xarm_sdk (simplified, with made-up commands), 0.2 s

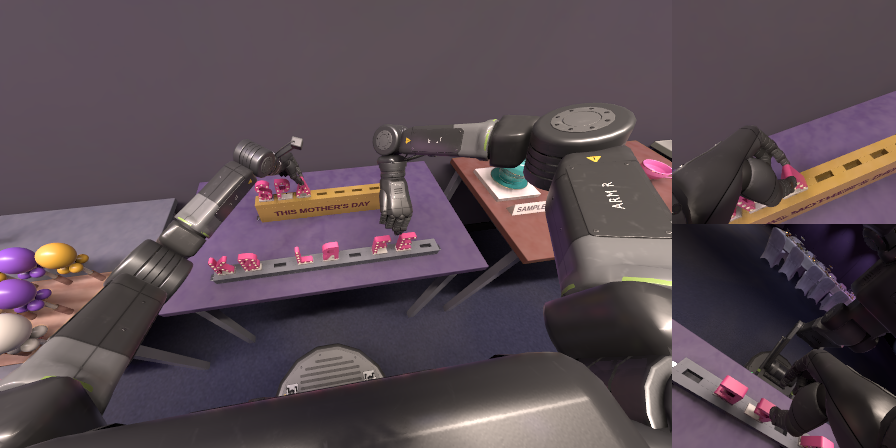R 421 -227 920, 0 0 -100, -100 0 0, 19, tips 15 24 124, 15 71 126, 6 44 74, -10 40 66, -21 39 59. L 645 21 921, 3 -41 -91, -100 -3 -2, 6, tips 16 -32 124, 16 -60 125, 7 -45 63, -10 -43 56, -22 -42 51. Base. Head -8 52. Camera 75 -12 1416, 60 -9 -80, -15 -99 0
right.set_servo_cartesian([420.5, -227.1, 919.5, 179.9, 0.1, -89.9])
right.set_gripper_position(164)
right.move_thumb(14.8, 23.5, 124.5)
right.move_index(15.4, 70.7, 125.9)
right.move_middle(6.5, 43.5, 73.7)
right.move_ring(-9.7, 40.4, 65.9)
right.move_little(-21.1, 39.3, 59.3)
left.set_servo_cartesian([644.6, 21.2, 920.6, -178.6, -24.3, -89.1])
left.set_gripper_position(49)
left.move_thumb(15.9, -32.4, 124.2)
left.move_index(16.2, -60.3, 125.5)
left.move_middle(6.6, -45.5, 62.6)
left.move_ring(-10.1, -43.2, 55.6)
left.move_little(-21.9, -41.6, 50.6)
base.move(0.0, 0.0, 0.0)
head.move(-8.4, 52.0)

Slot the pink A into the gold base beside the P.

right.set_servo_cartesian([420.0, -210.6, 920.3, 179.9, 0.1, -89.9])
right.set_gripper_position(166)
right.move_thumb(14.9, 23.4, 124.5)
right.move_index(15.3, 70.5, 125.9)
right.move_middle(6.4, 43.6, 73.9)
right.move_ring(-9.8, 39.7, 65.2)
right.move_little(-21.2, 39.3, 58.9)
left.set_servo_cartesian([644.6, 20.4, 921.4, -178.7, -24.2, -89.0])
left.set_gripper_position(0)
left.move_thumb(15.9, -35.4, 123.2)
left.move_index(16.2, -57.3, 124.5)
left.move_middle(6.6, -45.5, 62.4)
left.move_ring(-10.4, -42.6, 55.7)
left.move_little(-21.5, -41.6, 50.5)
base.move(-0.1, -0.1, 0.0)
head.move(-8.3, 51.9)
